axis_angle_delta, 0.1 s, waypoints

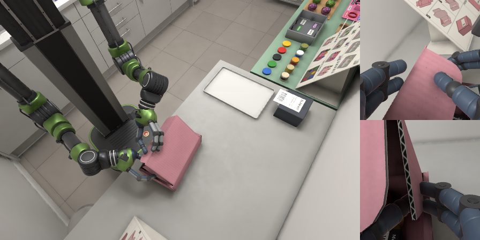R 682 -42 94, 90 34 -29, 35 -94 -3, 0, tips 0 -7 144, 12 6 145, -12 8 145. L 634 5 183, 79 -54 -30, -61 -58 -54, 33, tips 0 25 146, 12 -24 147, -12 -26 147. Base. Camera 943 -57 844, -41 28 -87, 68 73 -9

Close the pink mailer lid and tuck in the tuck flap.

right position: 0.1 0.0 0.4; rotation: -0.51 0.83 0.23 2.2; thumb: 0.0 2.5 -1.5; index: 0.0 -2.4 -1.4; middle: 0.0 -2.2 -1.2
left position: 2.1 0.6 -1.0; rotation: -0.03 1.00 0.00 1.5; gripper: 3.4; thumb: 0.0 0.3 0.1; index: 0.0 -0.1 0.0; middle: 0.0 0.3 -0.1
base: 0.0 -0.1 0.0
